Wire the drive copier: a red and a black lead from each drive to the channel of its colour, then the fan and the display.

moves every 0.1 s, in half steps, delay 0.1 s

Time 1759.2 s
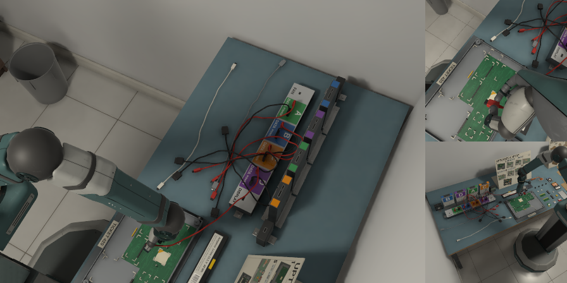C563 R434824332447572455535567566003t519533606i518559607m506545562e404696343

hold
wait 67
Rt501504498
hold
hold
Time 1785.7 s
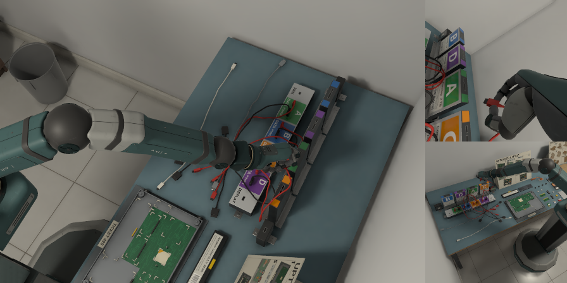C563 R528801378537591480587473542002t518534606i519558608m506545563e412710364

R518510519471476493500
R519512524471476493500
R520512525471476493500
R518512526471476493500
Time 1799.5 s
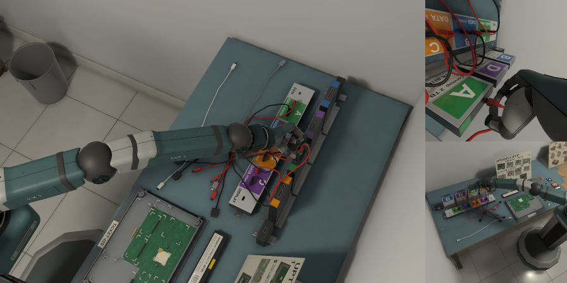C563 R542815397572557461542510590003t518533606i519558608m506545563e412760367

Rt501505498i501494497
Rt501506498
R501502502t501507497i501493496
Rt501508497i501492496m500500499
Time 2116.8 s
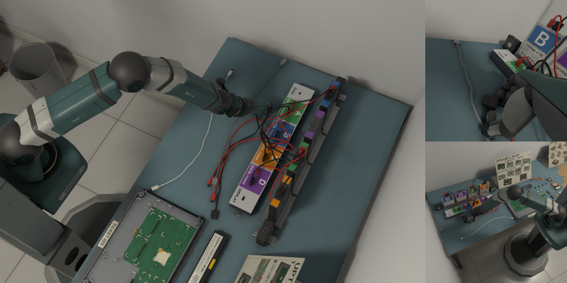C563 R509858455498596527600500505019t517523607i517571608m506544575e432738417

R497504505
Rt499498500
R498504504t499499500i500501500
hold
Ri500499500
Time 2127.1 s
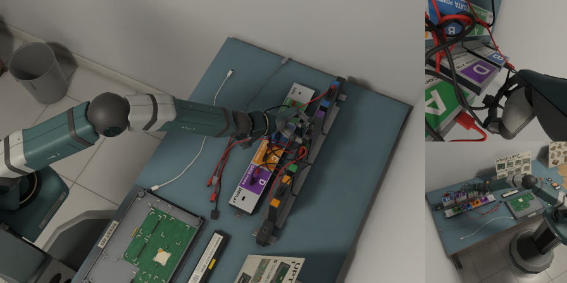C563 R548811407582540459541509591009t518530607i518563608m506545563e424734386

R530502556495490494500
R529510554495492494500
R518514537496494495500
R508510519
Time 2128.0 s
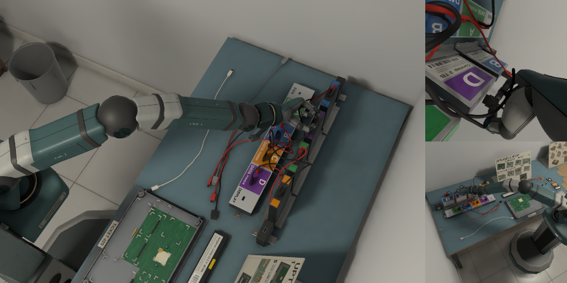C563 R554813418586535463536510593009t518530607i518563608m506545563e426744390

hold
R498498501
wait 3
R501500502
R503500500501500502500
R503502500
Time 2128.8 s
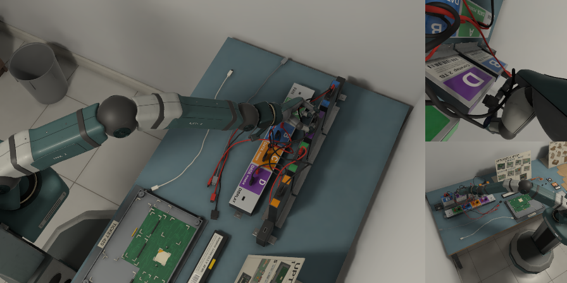C563 R554813418586535463536510593009t518530607i518563608m506545563e426744390

R500504500501500502500
hold
hold
hold
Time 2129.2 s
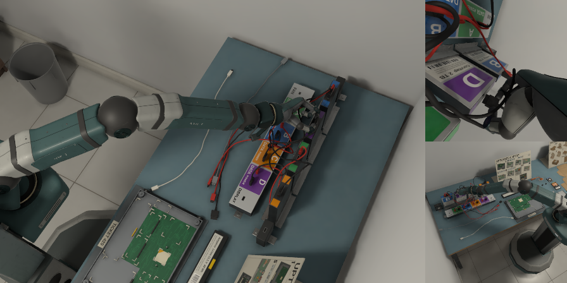C563 R554813418585536463536510593009t518530607i518563608m506545563e426745390

R500502500
R502502499
R500504497
hold
R497502497
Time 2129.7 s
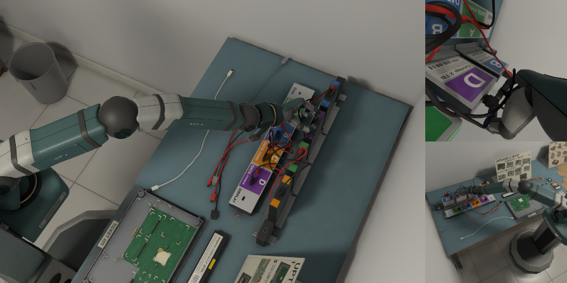C563 R554814418585536462536510593009t518530607i518563608m506545563e426745390

R497500497502500499500
R496500495
R497500497500500500500
R499500498
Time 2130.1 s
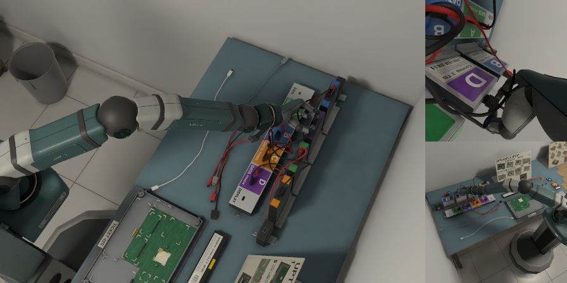C563 R553814417585536462537510592009t518530607i518563608m506545563e426744389

R498500501
R500500503
R501500504
R502500506
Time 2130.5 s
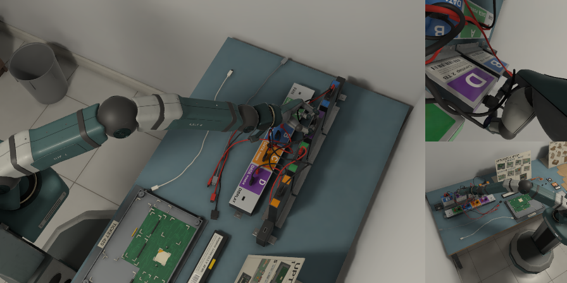C563 R553814418585536462537510593009t518530607i518563608m506545563e426744390

R501500507
R501500504
R503500503500500500500
hold
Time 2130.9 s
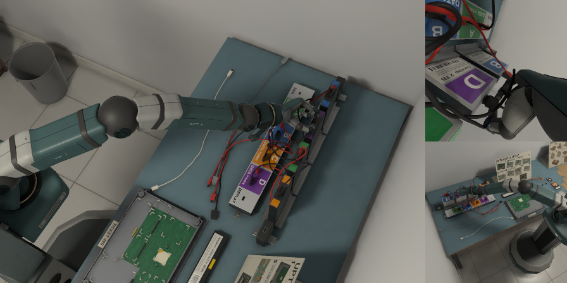C563 R554814418585536463536510593009t518530607i518563608m506545563e426745390

R503502503
hold
Ri501493497
Rt501508497i501492497
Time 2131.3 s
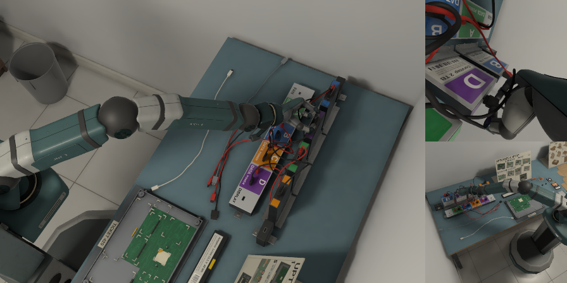C563 R554814418585536463536510593009t517530607i518563608m506545563e426746390

Rt501509496i501491496
Rt501510496
Rt501509496
Rt501507497i502493497
R501500504503500497500i501494497
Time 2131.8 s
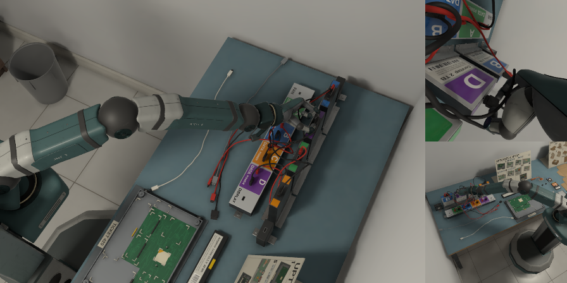C563 R554814418585536463536510593009t517530607i518563608m506545563e426745390

R501500504507502496500t501505498i501495498
R500500503507502496500
R500500503506502495500t500504498i500496498m500500501
R500500503506502495500m500500502
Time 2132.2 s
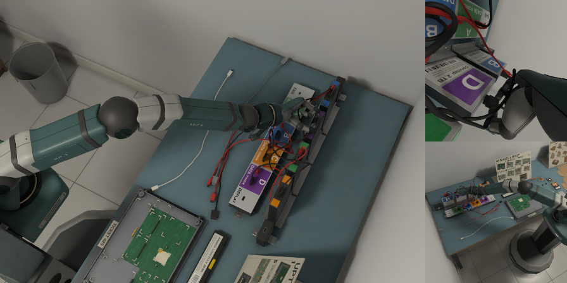C563 R554814419586536463538504592009t517530607i518563608m506545563e426746390

R501500502507502496500
R501500502t501503499m500500502
Ri501497499m500500502
Rm500499502
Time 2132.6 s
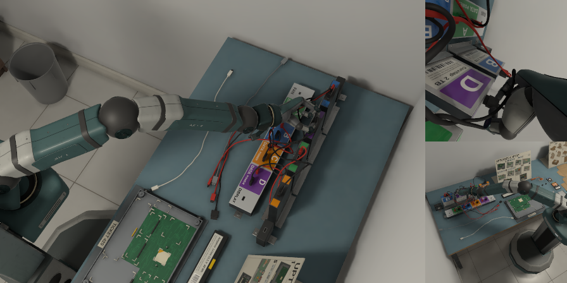C563 R554814419586536464539501592009t517530607i518563608m506545565e426746390

Rm500499502
R503498503
R511494514493496504500
R521488529487494506500i500496498
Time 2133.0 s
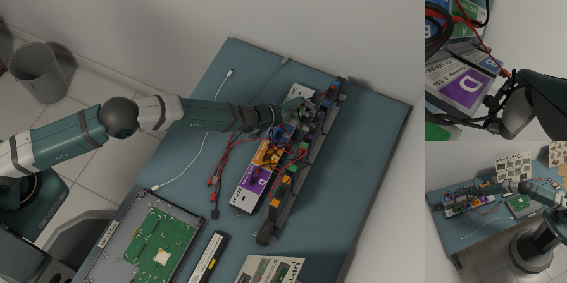C563 R555813420586536464538503593009t518530607i518563608m506544567e427747390

R529490548482490510500
R534496560478486511500
R523506554481488508500t500504498
R510514538488492504500t500505498i501495498m500501499
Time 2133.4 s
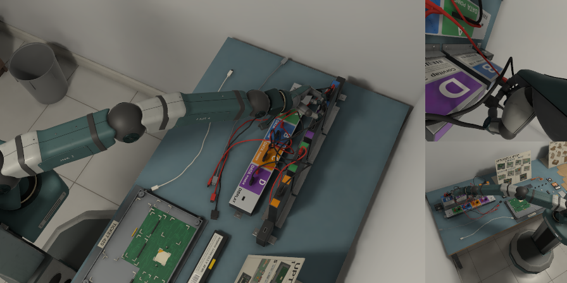C563 R561813431586537466529519594009t518530607i518563608m506544567e428764394

R502508524494494499500m500501498e495598507
R499504511t500506498i501494498m500500497e497558503
Rt500504499i501496499m500500498e500518500
R500500500500500500500m501500500e503504500
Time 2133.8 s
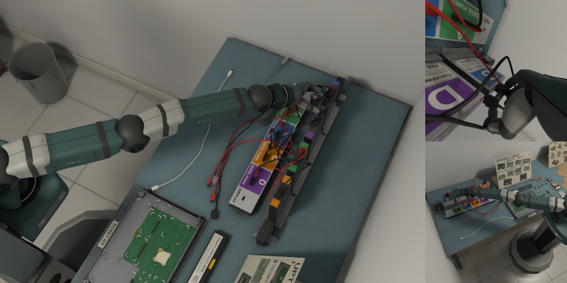C563 R561815434587536467527521594009t518530607i518563608m506544565e426777395

Rm500500501
Rm500500502
hold
Rt500503498i500497498
R498500501m500500501e504480502
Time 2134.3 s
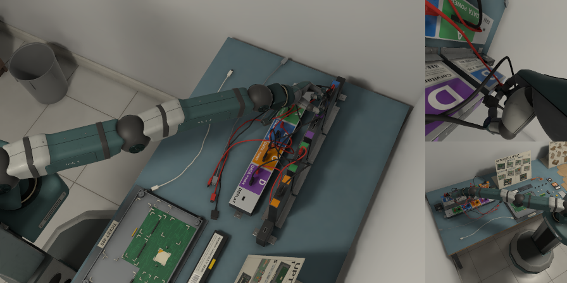C563 R561814434587536467527521594009t518530607i518563609m506544566e427777395

Re504472505
R498498504t500503499m500500501
R498498504
hold
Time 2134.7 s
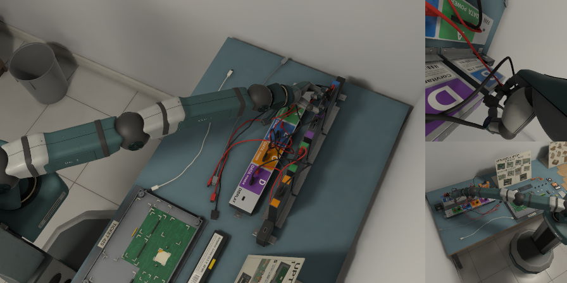C563 R561814434587536467527521594009t518530606i518563608m506544567e427773395

R500498503
R500498503
hold
hold
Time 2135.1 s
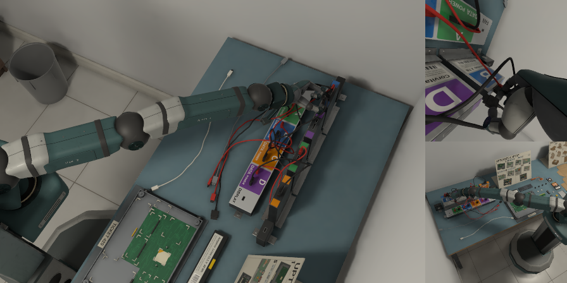C563 R561814434587536467527521594009t518530607i518563608m506544568e427773395

R499500498e504484502
R495496491497500497500t500504498i501495498
R488488479496500493500t500505498m500500499
R476486461496500493500i501494498m500500498
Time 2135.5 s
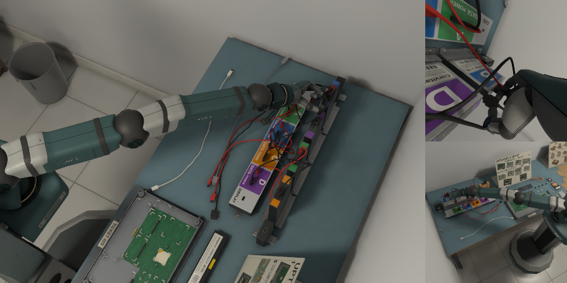C563 R561813433588534467527522594009t518530606i518563608m506544568e427761395

R463492439496504495500t500506498m500500497
R456498425496506498500t500507497i501493497m500500497
R456500417496508498500t500508497i501492497
R460504422497508500500t501509496i502491496m500501498
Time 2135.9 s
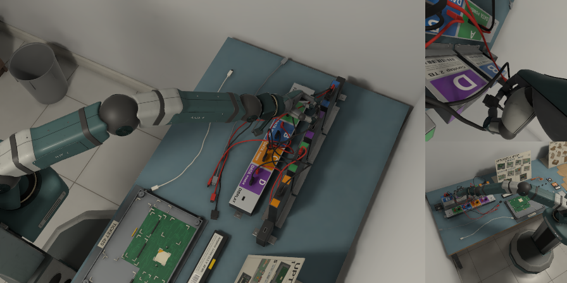C563 R553811420588530464530523593008t518530606i518563608m506544564e425740390

R467510437497506500500t501510496
R479510458
R492506481498502501500t500508497i501492496
R499502493t500506498i500494498
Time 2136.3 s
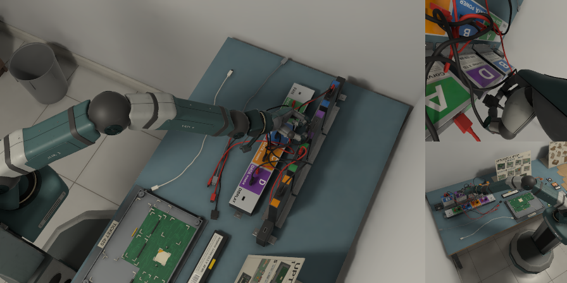C563 R546813409587529460534524591009t518530607i518563608m506545563e424734387

Rt500505498i500495498
hold
hold
R500504497
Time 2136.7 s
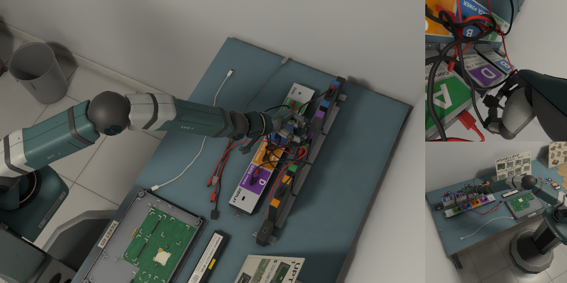C563 R547813409587529460534524591009t518530607i518563608m506545563e424734386

R501506494
R500508497
R502508499
R501504502
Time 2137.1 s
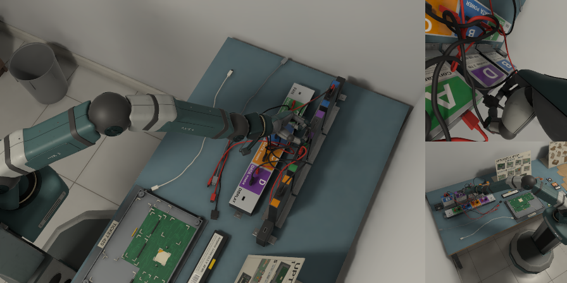C563 R547814408587529460534524591009t518530607i518563608m506545563e424735386

hold
R501500504
R499500506
R499500506
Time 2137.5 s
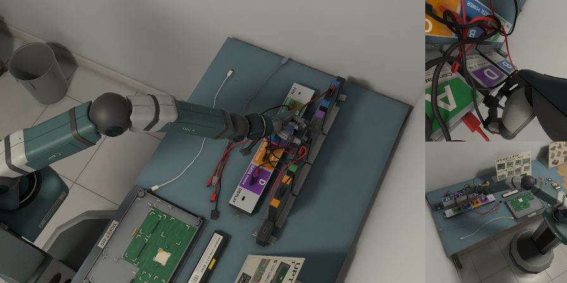C563 R547814408587529460534524591009t517530607i518563608m506545563e424736387

R501498507i501494497
R501498507t501507497i501493497
R498500507t501508496i501492496
R499500506t502509496
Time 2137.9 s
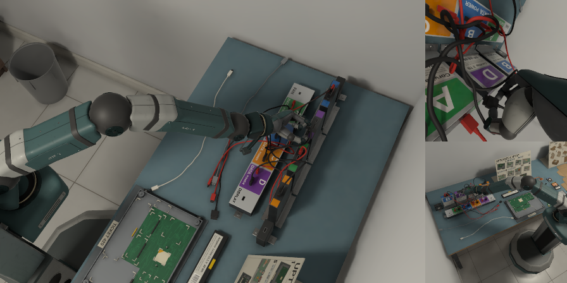C563 R547814409587529460534524591009t517529607i518563608m506545563e424736387

Rt502510496i502491496
Rt502511495
hold
hold
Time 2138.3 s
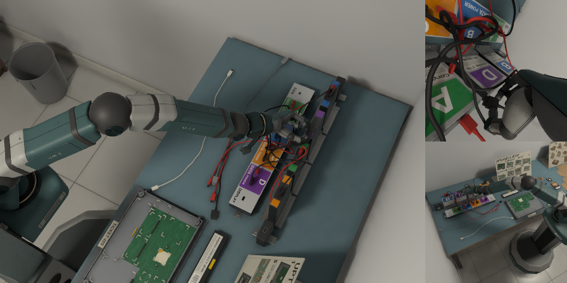C563 R547814409587529460533524591009t516529607i518562608m506545563e424736387

Rt502510496i501492496
R500502503t502508496i500494497
Rt502507497
R500504503t502506497i500495498
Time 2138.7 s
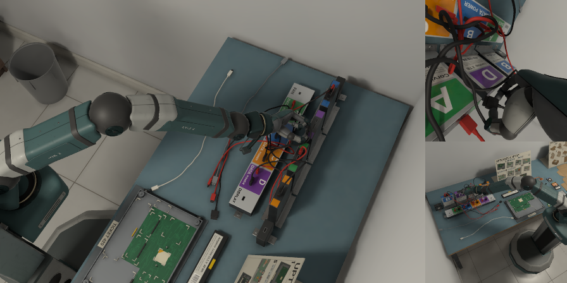C563 R547814409587529460533524591009t516529607i518562608m506545563e424736387

Rt502505497i501496498
R501502504500500500500t502505498m500500501
R499502506m500499502
Ri500497499
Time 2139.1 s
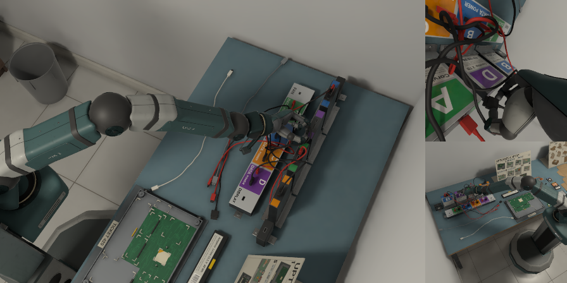C563 R547814410587529460533525591009t516529608i518562608m506545563e424736387

R499502506t502505498m500499502
R499502506m500500502
Rt502504498
Rm500500502
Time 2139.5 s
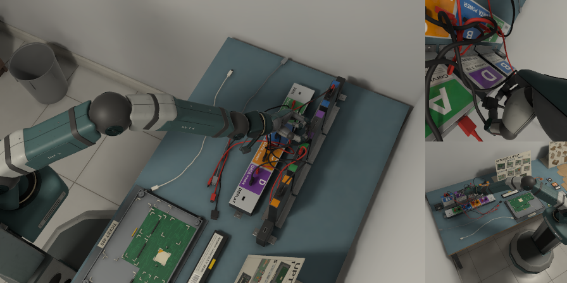C563 R547814410587529461533525591010t516529608i518563608m506544566e424736387

hold
hold
hold
hold
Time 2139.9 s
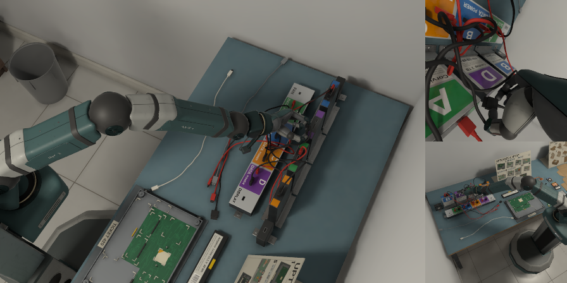C563 R547814410587529461533524591010t516528608i518563608m506544567e424736387

hold
hold
hold
hold
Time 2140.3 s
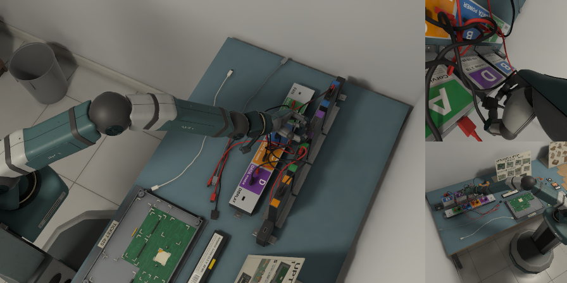C563 R547814410587529461533524591010t516528608i518563608m506544567e424736387

hold
hold
hold
hold
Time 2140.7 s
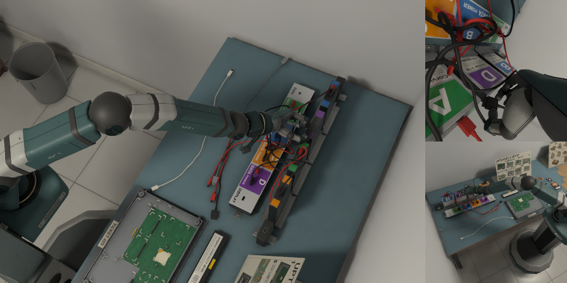C563 R547814410587529461533524591010t516528608i518563608m506544567e424736387

hold
hold
hold
hold
